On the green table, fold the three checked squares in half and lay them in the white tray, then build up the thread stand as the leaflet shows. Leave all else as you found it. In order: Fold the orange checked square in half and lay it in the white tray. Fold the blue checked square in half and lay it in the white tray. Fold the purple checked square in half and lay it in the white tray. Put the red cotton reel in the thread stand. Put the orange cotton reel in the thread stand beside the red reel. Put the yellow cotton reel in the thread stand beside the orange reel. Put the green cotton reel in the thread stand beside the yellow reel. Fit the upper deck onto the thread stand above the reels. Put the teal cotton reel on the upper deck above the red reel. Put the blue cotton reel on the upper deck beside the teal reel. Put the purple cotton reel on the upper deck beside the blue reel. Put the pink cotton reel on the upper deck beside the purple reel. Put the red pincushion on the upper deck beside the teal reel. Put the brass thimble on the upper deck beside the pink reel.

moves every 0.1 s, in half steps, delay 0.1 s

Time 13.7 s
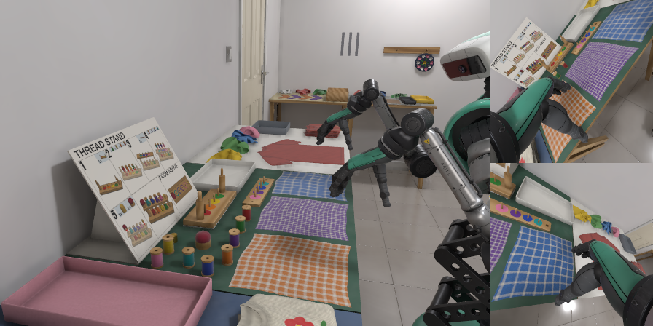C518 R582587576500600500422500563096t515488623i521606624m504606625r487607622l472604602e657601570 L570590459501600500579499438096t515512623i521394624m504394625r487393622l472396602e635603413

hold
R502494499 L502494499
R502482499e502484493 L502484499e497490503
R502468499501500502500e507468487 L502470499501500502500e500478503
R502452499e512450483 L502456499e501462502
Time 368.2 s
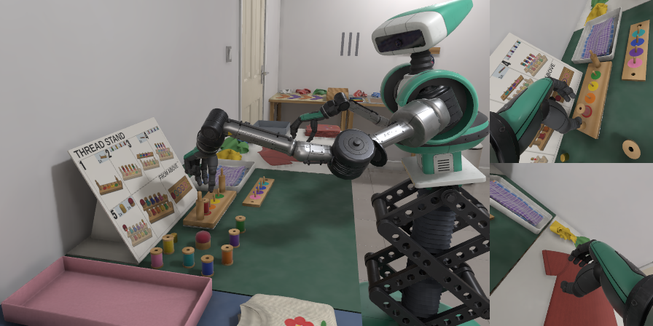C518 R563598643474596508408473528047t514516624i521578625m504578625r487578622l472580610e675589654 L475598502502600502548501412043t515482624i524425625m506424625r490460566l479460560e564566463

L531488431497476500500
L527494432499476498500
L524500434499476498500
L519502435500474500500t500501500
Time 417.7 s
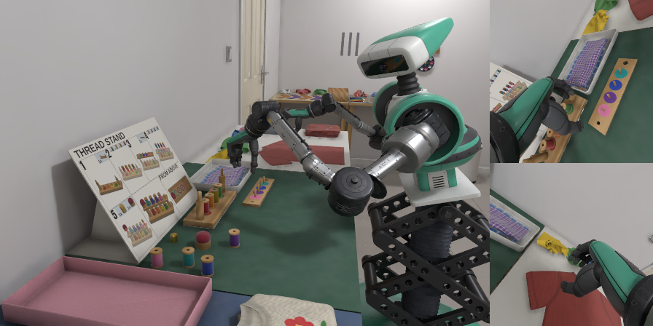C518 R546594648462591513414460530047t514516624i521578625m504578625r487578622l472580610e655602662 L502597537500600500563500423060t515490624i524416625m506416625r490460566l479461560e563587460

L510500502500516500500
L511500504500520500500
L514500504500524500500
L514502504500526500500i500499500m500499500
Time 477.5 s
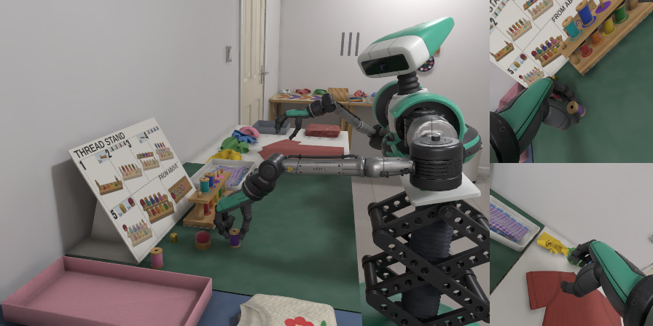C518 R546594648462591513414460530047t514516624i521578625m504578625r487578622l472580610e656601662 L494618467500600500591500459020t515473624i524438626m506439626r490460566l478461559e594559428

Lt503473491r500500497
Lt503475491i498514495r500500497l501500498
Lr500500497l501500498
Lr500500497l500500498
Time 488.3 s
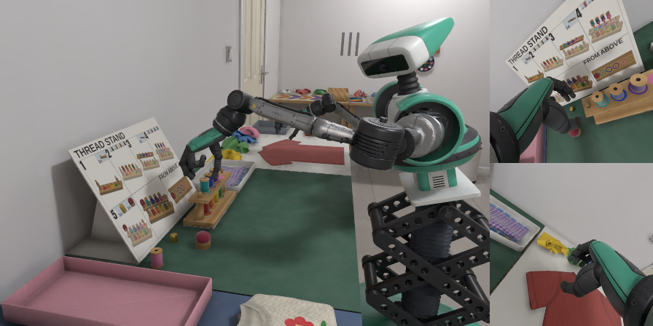C518 R546594648462592513414460530047t514516624i521578625m504578625r487578622l472580610e656602662 L472587488500600500600500493043t515482624i524424625m506424625r490460566l478461560e570553443

L473508432500488500500
L470510432500488500500
L470516432500488500500
L469518433500490500500
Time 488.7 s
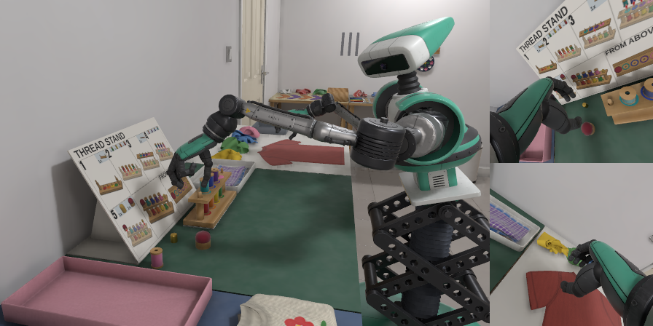C518 R546594648462592513414460530047t514516624i521578625m504578625r487578622l472580610e656601661 L467588474500600500600500502043t515482624i524424625m506424625r490460566l478461560e570553443

L469522433498490501500
L467524434498490501500
L467530437498488501500
L468530441501488502500
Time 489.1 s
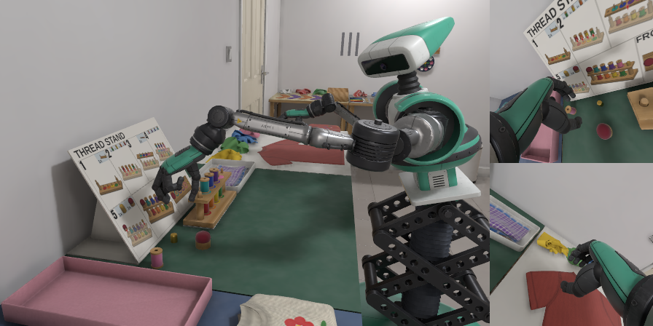C518 R546594648462591513414460530047t514516624i521578625m504578625r487578622l472580610e656601661 L461593461501600500600499509043t515482624i524424625m506424625r490460566l478461560e567554445

L470532447498488501500
L471532454498490501500t500501500
L474536465498492501500
L479536471i500499500m500499500
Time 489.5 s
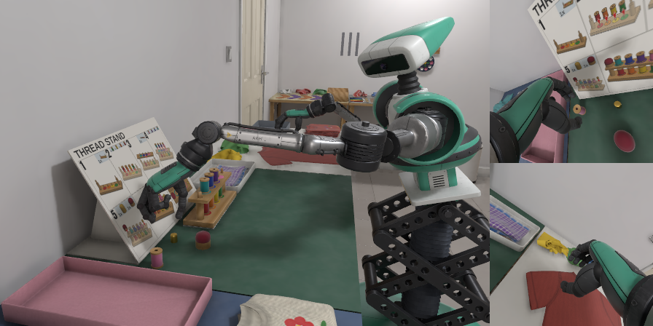C518 R546594648462591513414460530047t514516624i521578625m504578625r487578622l472580610e656601661 L454599450501600500599499516044t515482624i524424625m506424625r490460566l478461560e563556451

L484536477
L486534483498498501500
L488526489
L492520491500498500500
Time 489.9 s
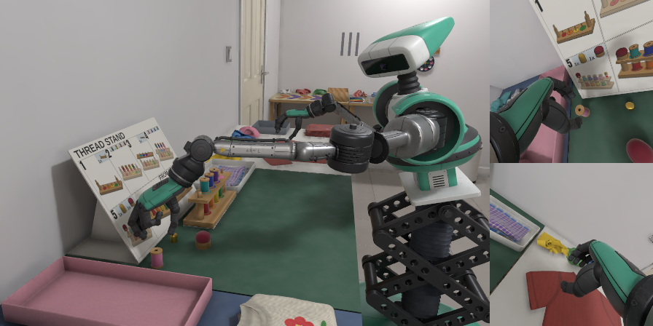C518 R546594648462591513414460530047t514516624i521578625m504578625r487578622l472580610e656601661 L451607445500600500598500519045t515483624i524423625m507423625r490460566l478461560e559559456

hold
hold
hold
hold
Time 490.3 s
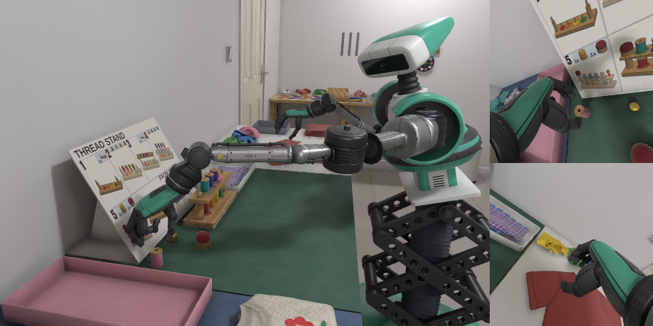C518 R546594648462591513414460530047t514516624i521578625m504578625r487578622l472580610e656601661 L450609444500600500598500519045t515483624i524423625m507423625r490460566l478461560e557560459

L502512499
L502524499498500501500
L502530499i500501500m500501500
L500528500t500499500i500502500m500502500
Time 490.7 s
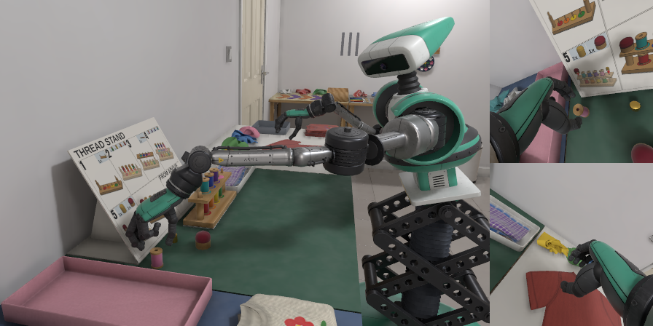C518 R546594648462591513414460530047t514516624i521578625m504578625r487578622l472580610e656601661 L450613443500600500598500519045t515483624i524423625m507423625r490460566l478461560e558561458

L500528500t500496500r500500499l501500499
L501528502t500499500r501500500l501500500
L500518500t500494500i500503500m500502500r500500499l500500499
Lt500501500i500501500m500500501r500500501l500501500
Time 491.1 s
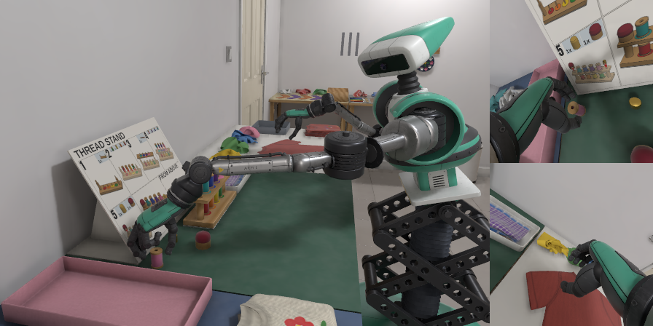C518 R546594648462591513414460530047t514516624i521578625m504578625r487578622l472580610e656601661 L450618444500600499598500519041t515481624i524425625m506425625r490460566l479461560e558564459

Li500499500l500501500
Lm500499500l500500501
Li500499500
Lt500496500i500505500m500506499r500500499
Li500505500m500505500
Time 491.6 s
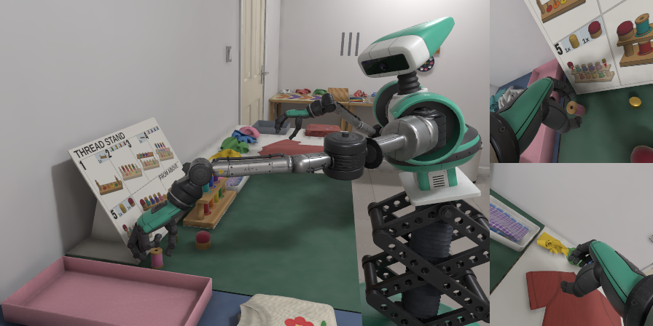C518 R546594648462591513414460530047t514516624i521578625m504578625r487578622l472580610e656601661 L450619443500600499598500519042t515481624i524425625m506425625r490460567l478461560e558564459

Lt500496500i500505500m500505500
Lt500497500i500505500m500505500
Lt500497500i500505500m500505500
Lt500497500i500505500m500505500
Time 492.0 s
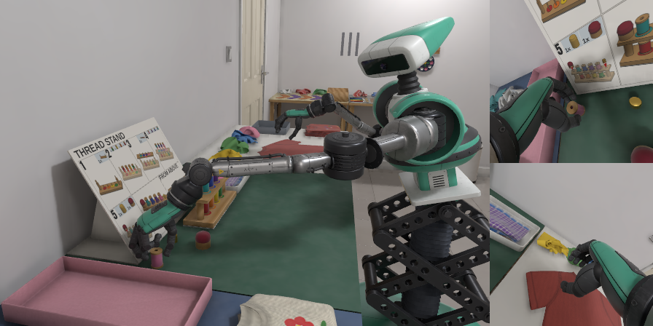C518 R546594648462591513414460530047t514516624i521578625m504578625r487578622l472580610e656601661 L450619443500600499598500519031t515477624i524431625m506431625r490460566l478461560e558564459

Lt500497500i500505500m500505500
Lt500496500i500505500m500505500
Li500505500m500505500
Lt499500500i500501500m500501500
